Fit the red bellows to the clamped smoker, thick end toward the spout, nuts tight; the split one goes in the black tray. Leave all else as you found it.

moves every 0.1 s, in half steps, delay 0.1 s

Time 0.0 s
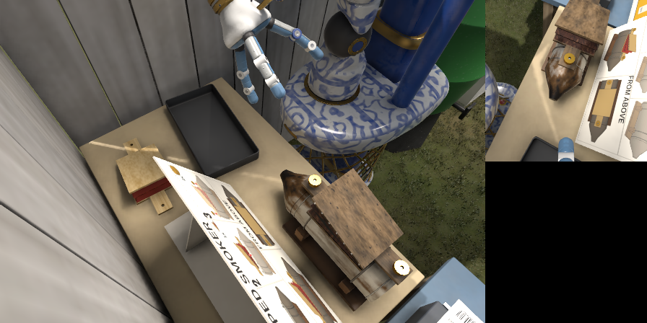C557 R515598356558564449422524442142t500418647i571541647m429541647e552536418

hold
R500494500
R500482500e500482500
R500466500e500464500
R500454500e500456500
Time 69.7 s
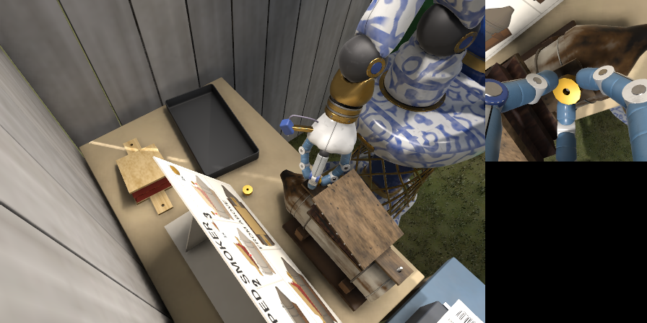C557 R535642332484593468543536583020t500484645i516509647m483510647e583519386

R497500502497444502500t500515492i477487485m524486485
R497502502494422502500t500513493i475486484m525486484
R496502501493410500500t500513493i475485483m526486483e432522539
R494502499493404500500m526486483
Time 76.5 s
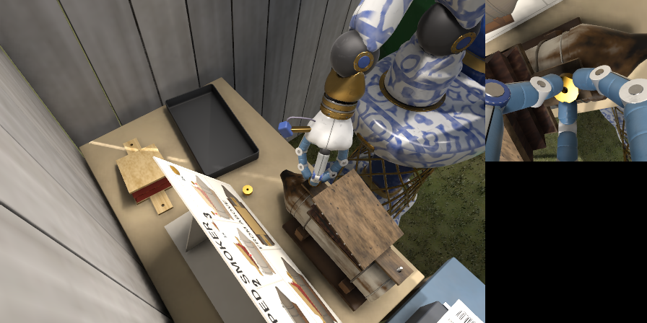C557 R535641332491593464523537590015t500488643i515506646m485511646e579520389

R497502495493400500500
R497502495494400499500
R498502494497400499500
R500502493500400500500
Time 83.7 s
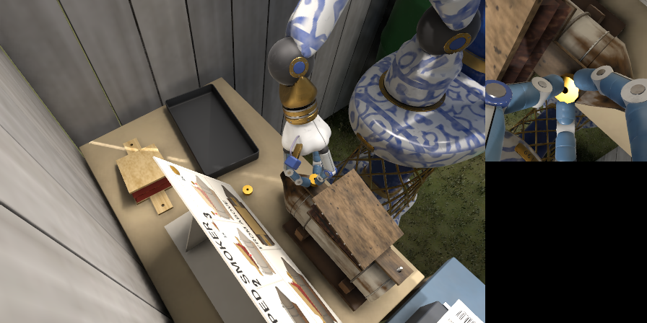C557 R535641332529591470437542565015t500489643i515507646m484509646e560528391

R502502506486540490500t500498500i501501500m499501500
R502502511482572488500t500497501i501501500m499500500
R505500507491584494500t500497500i501501499m498500499
R507500503504586499500t500497500i502502499m497501499
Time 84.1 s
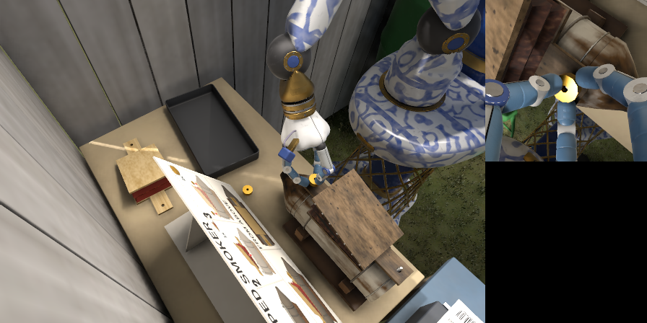C557 R535641333525586456456551574020t500487643i518508646m482511646e561527396

R507500500513586501500i502501500m498501500
R506500498517584500500t500498503i497500501m502499501
R504500495518576498500t500498503i498500501
R503500493517568496500t500499503i497499501
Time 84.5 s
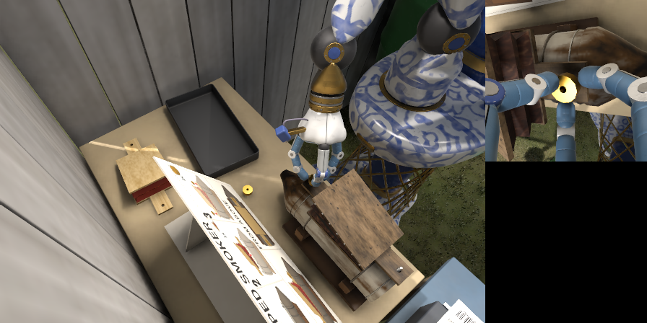C557 R535642333496590456511544589024t500484644i519510646m480511646e576520392

R500500493512548497500t500501502i496498500m504498500
R498502494506522498500t500501502m505497500
Rt500502501i499500499m501500499
R497504499503498501500t500503501m500499499
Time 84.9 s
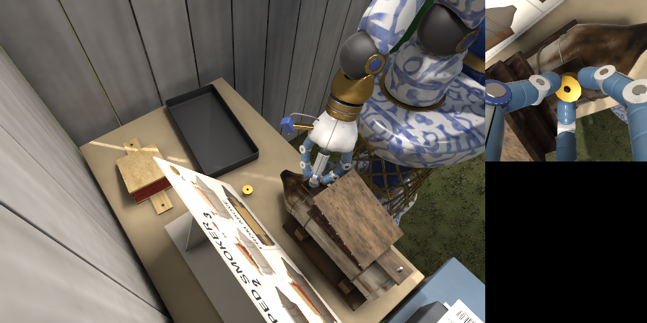C557 R535641332484593467544537582019t500487646i517510648m483510647e584519386

R497506499501474502500t500503501
R497506502497440502500t500503501
R495508503494418502500t500504501
R496508501494412499500t500505500i500499500e431522527
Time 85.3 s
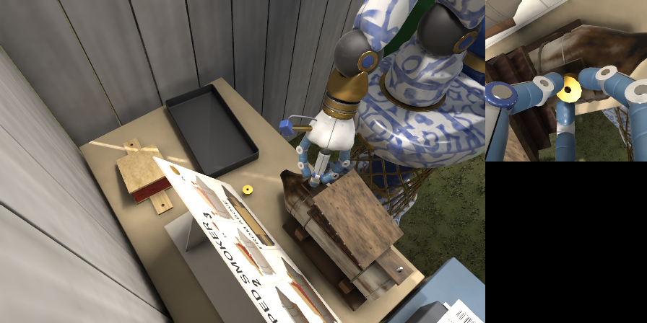C557 R535640332489593464526538589019t500489647i517511647m481510647e581519388

R497508499496412498500t500506499
R497510499496410498500t500506497i495496498m508497497
R499510498496410498500t500514492i484491492m518491491
R499510498499412498500t500520487i476487485m525487484
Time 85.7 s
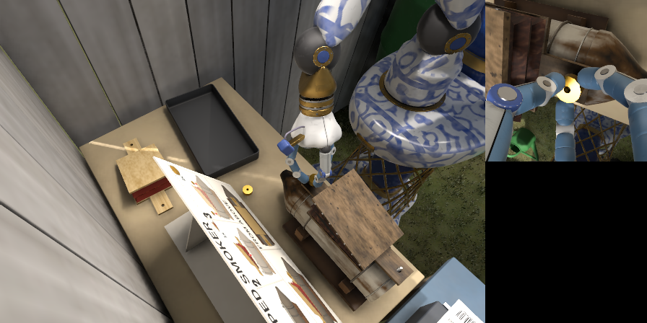C557 R535640332514591461467542585018t500490648i517510647m481510647e569524392

R497508499502434499500t500514491i480489488m521489488
R498508501502470499500t500503496i488494494m513494494
R497506502497470495500t500491500i499501500m503502500
R492506503492442488500t500485501i504504501m497505501
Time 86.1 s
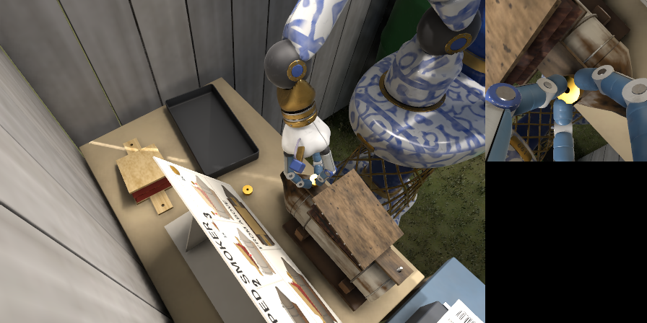C557 R535641332531591471434542562014t500492646i516507645m482507645e560529391

R494504499495422493500t500484501i505506501m497506501
R499504496502418506500t500489502i502504501m500504501e465530473
R505502494503418515500t500493501i504503501m497503501
R505500497501418519500i504502500m496502500
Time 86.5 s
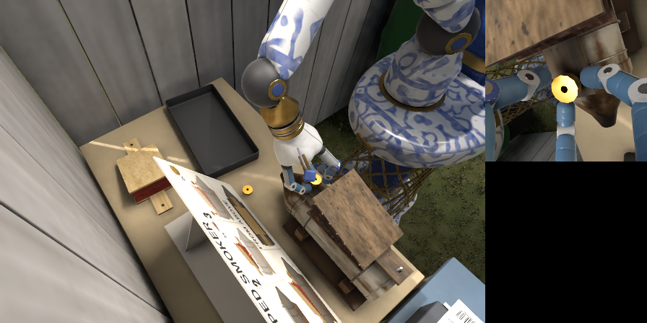C557 R535642332544589488413545522031t500475646i520512646m480512647e551536387

R504500499499442527500t500498500
R506498501494480538500i502501500
R507496503488504542500
R505496504484510540500
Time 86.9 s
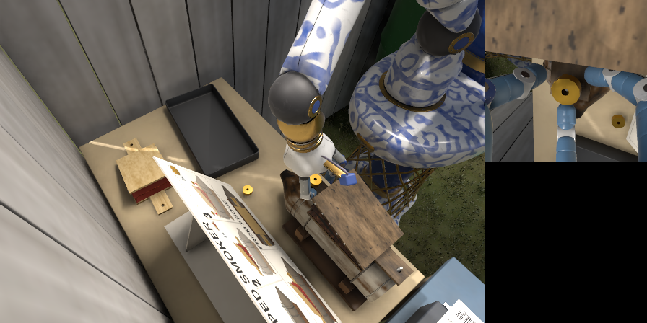C557 R535642332526597502405526484038t500472647i524514647m477513647e556532384

R502498503489508530500
hold
hold
R498500501501500497500t500501500i499500500
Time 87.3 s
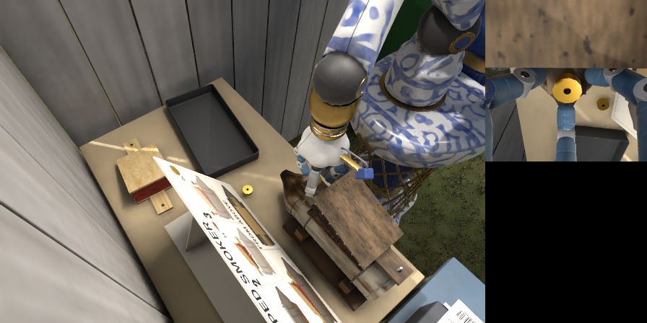C557 R535642332505600493401504488039t500472647i524514647m476514647e568525385

R497500499506496481500t500502499i498499499m501499499
R496500498512490465500t500507498i492495497m508495497
R495502496515490458500t500503500i498499500m502499500
R496502498513490462500t500504499i495497499m504498499
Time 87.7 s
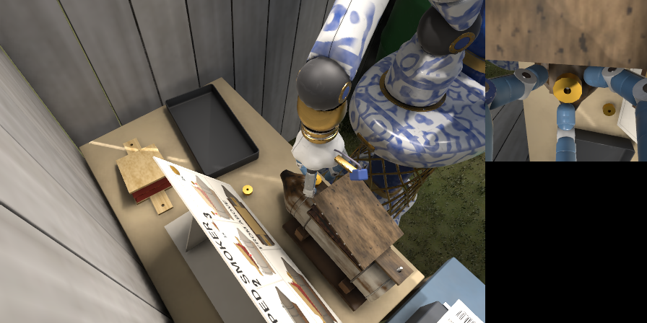C557 R535642332518598499403518485034t500475646i521513646m478512646e561529385

R499502498509494477500t500511496i487492494m513493494
Rt500502500i498499500m502499500
Rt500497502i504502502m497502502
Rt500494503i505504503m495503503
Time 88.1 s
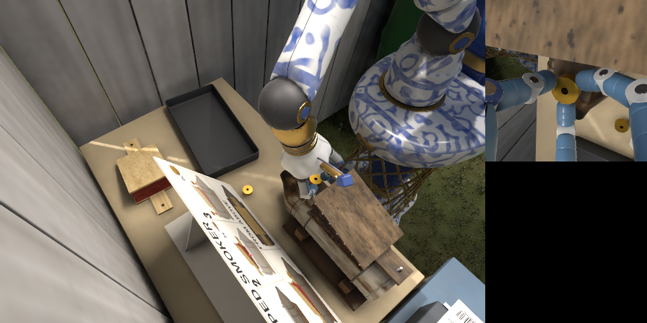C557 R535642332535593506408536483021t500482644i516509644m483510644e552536382

Ri505503502
Rt500499500i502501501m498501501
Rm500499500
R498500501499518496500i499499499
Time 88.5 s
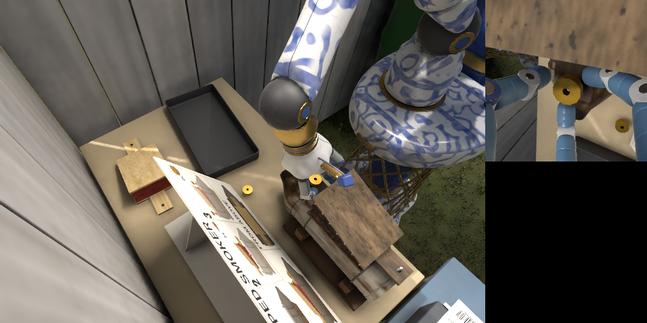C557 R535642332535593507408536483033t500476647i521513647m479512647e552536382

R495500503500558486500m501500500e486506526
R492498506497586478500
R494498509494596477500
R500498510493598483500
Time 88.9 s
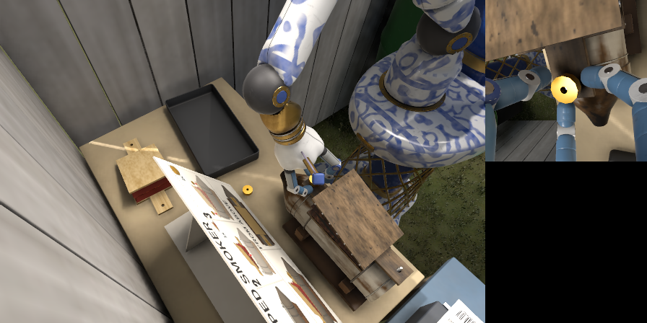C557 R534642332544589487415546525031t500477647i520512646m480512647e550536387

R501498509493598490500
R504500509495598496500
R507500507500600500500
R508500504507600503500
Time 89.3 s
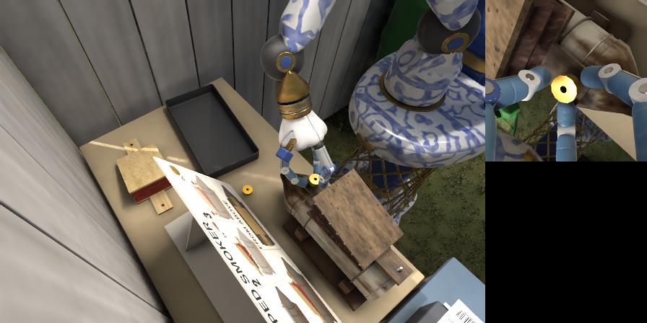C557 R535641332527585455456552573031t500477647i520512646m480512647e558529396

R507500500514598503500
R508500497518590502500t500505500i496498500m505497499
R507498496519578499500
R504498495517568496500t500505500m505497500
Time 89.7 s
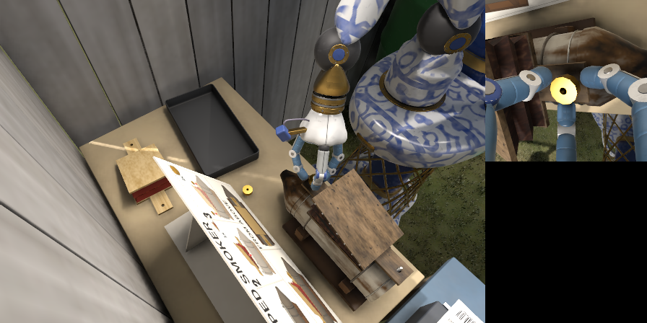C557 R535642332494590458516543589027t500479647i519511646m482511647e575521392

R501498494512552497500i496498500m500499500
R499498496507526500500t500500499i499499500
R499500498503508501500t500507497i491494496m510493495
Rt500515493i482489489m520488488
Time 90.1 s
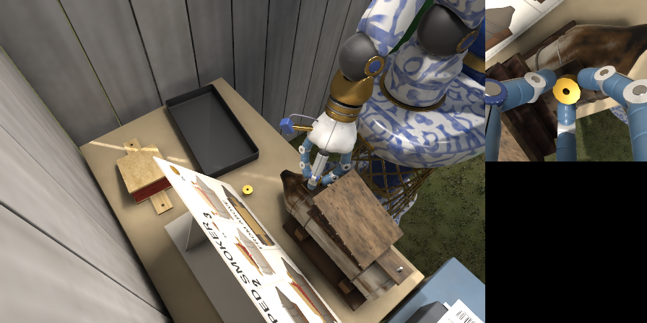C557 R535641332484593468543536583024t500481646i517510647m482511647e584519386

R500500500498482501500t500516492i480488487m522487486
R498500501497446502500t500516492i480488487m522487486
R496502501494420502500t500512494i482489489m519489489
R494502499493412500500t500508496m520490489
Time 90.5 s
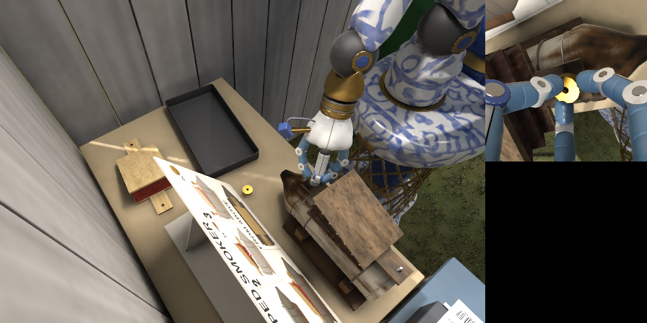C557 R535641332492593463521538590016t500489643i514511646m483507646e581519388

R496502498493410500500t500509496i484486489m523493488e434524523
R498502497494408499500i484484489m526495487
R498502497496408498500t500510495i485482489m528495486
R498502494499410498500t500512493i486480489m527496486
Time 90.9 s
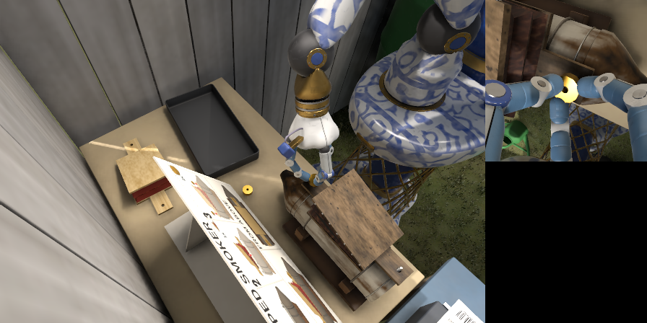C557 R535641332518591462460542582015t500489644i510514644m482502645e568524392

R497502492501410502500t500513492i487477488m528498485
R499502491502408503500t500514492i489474488m529500485
R502504492504426502500t500509495i492488494m517499493
R502504492503462501500t500501499i502498500m500499500
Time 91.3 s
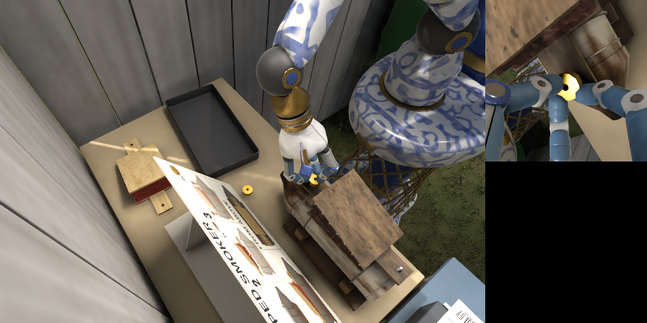C557 R535641333536591482418541540013t500488644i504516642m484500644e557531389

R501502497497506495500t500499500i505500502m498501501
R498502504489550483500t500498500i507500502m498502500e491504540
R497502507485578479500t500497501i506500502m498502500
R500502507489588488500t500496501i506500501m498502500
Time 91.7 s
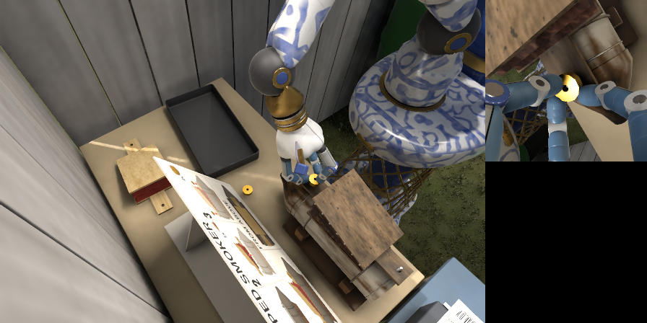C557 R534641332539587471429549550018t500487643i506518643m480501645e554532391

R506500505498590497500t500496501i506500501m497502500
R509500503503588501500i503499500
R507500503508588502500t500498500i502498501m499503500
R507500500514588503500t500496501i505497502m501505501
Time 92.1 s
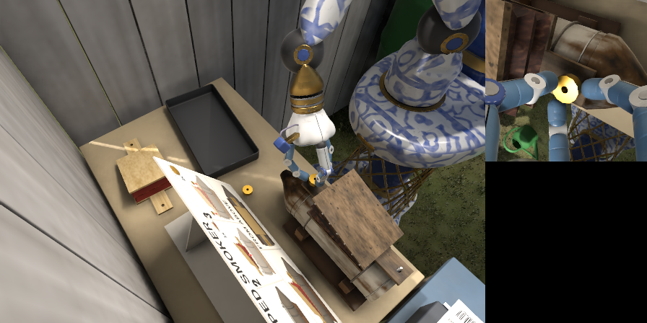C557 R535642333514586451477551583024t500483644i511518644m478503645e564526397

R507498496517584500500t500500502i505492503m507506501
R504498495518574498500t500496502i503493502
R503500493517566496500t500497501
R501498494512546497500i497496500m500502500
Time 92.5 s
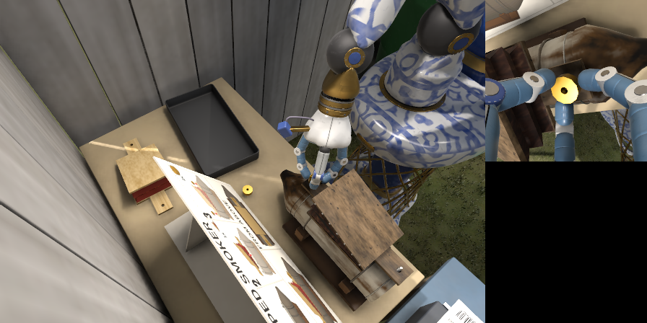C557 R535642332488592463531539587024t500480646i517511647m482509647e579520390

Rt500507498i493495497m508496497
R497500499503504501500t500515494i483490490m517489490
R499500498501500502500t500522490i475485482m526484483
R499500498i475486482m527485482
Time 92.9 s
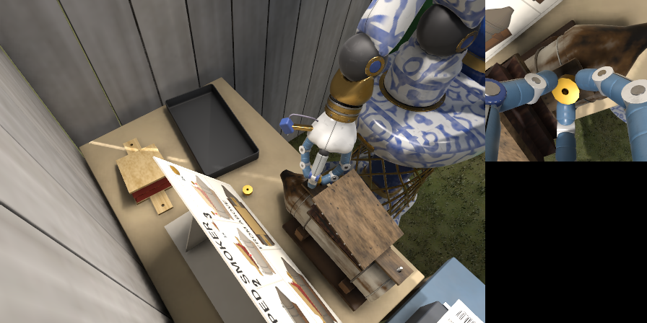C557 R535641332483593468544536582020t500484645i515509646m483510646e584519386

Rt500514492
Rt500511494i476487484m525486483
R497502499498472501500
R497502499496436501500
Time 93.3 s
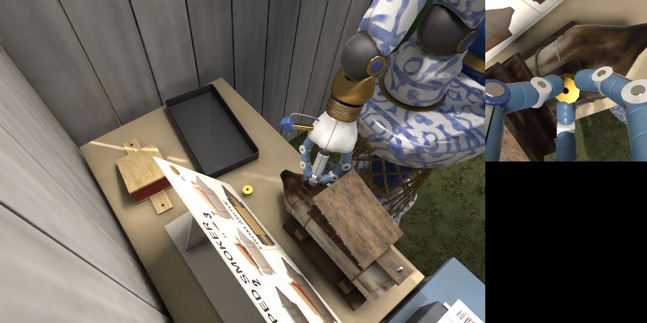C557 R535641332484593468541536584015t500489642i515509646m483509646e584519386

R497502499493414500500
R498502497493404500500t500512493i480484485m528490483
R498502497494400499500i483481486m529493483
R498502494496398498500t500513493i486478487m530497484e425534510
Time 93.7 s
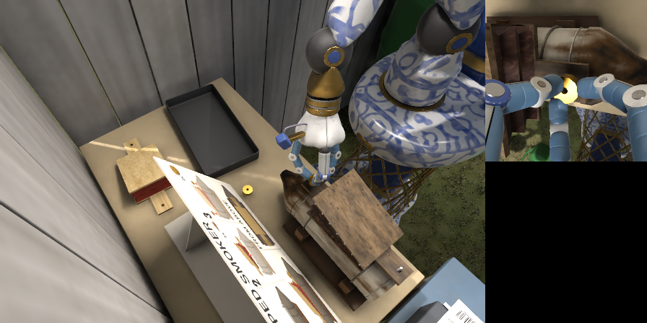C557 R535641332507591460484540590016t500489643i510514644m481502645e574521391

R498502494496396498500
R500502493500398500500t500513492i489474488m529500486
R499502491501398502500t499514491i491472488m528502486
R500502490502398503500t499515491i494470489m526501487
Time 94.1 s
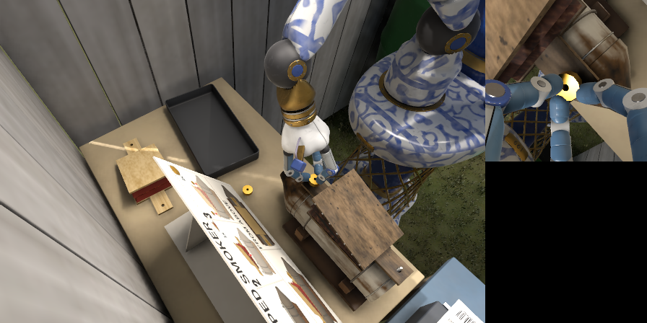C557 R535641333533591475427541554013t500488643i505516642m485502644e560528391

R502502489503416505500t500508495i496483495m514500494
R502502489502456503500t500501500i502498500m500499500
Rt500499501i505500501m497498501
Rt500498501i506500501m497500500
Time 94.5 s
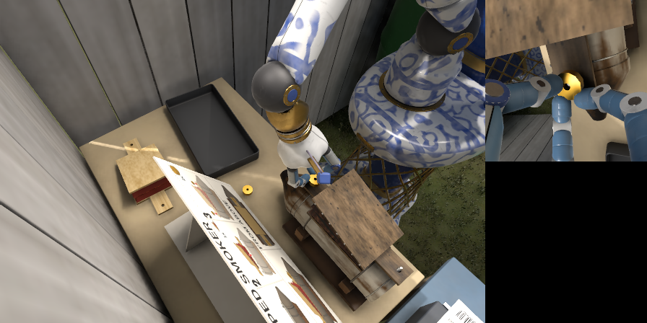C557 R535641333538592494409539516014t500488643i500517641m485503645e554534385

R504504495498494504500t500497501i507500502m498500500
R505504497496488515500t500496500i505500501m499501499
R506502498495482528500t500488502i513500502m495506500
R508502497493472539500t500484504i516501503m493508501
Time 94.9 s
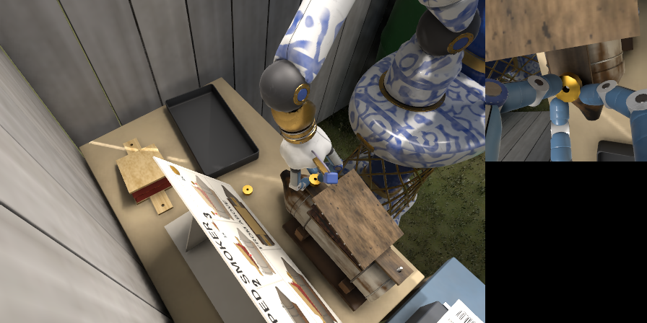C557 R535641332531595494406532510019t500487642i507519642m481504645e556532385

R506502498494470541500t500481506i518497504m494510502
R506502501496476534500t500484505i509496503m498506502
R501498502497484521500t500497501m500503501
R500498500500492510500t500503499
